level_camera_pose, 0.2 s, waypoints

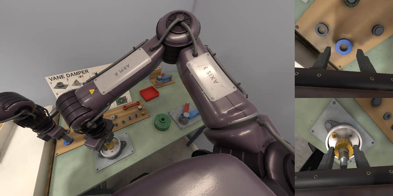R -178 466 161, 0 100 0, 27 0 96, 41. L -438 526 204, 1 100 0, 95 0 -32, 57. Base. Camera 570, 0 72 69, 100 0 0
R456617290500600500527500596041 L391632301501600500595500468057 B500500500

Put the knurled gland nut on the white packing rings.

R455618290500600500527500596031
